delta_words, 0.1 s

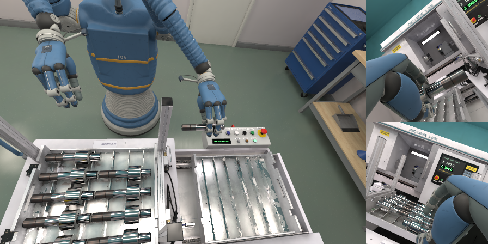R -341 594 470, 31 81 -49, 11 -54 -83, 56, tips 27 33 198, 37 115 199, 7 116 199, -17 53 108. L 230 693 448, 14 75 -64, -16 66 74, 45, tips 24 -52 199, 39 -122 203, 7 -125 204, -18 -54 157. Camera 908, 13 82 55, 99 -16 0

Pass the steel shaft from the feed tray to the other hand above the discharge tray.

R right 21 near 1 tipaway 4 cw 1 tipleft 2 close 1t500499500i501500500r500500500 L left 65 up 23 away 20 tipnear 3 cw 1 tipleft 2 close 15t506474492i499512498m499512497r499493507
